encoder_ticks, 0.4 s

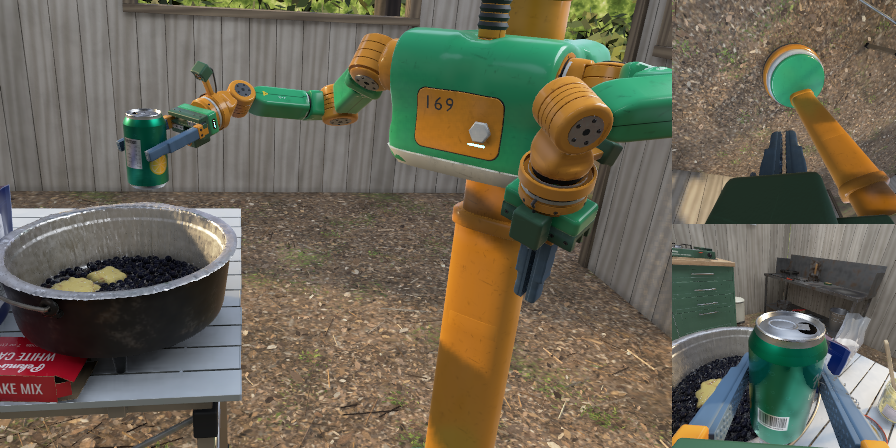R joints -51 39 61 109 -69 33 -52, 349 -445 245, 97 -1 -24, -1 -100 2, 64. L joints 107 52 -108 98 -61 94 -147, 300 189 201, -35 -13 -93, -14 -97 19, 3. Torso joints 735. Camera 925 361 508, -76 -54 -37, -60 80 5
1464,2494,2742,3290,1268,2422,1452,64,3266,2640,816,3158,1358,3115,374,3,735

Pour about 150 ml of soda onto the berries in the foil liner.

1466,2383,2848,3215,1249,2456,1429,55,3267,2640,816,3157,1358,3116,375,7,734
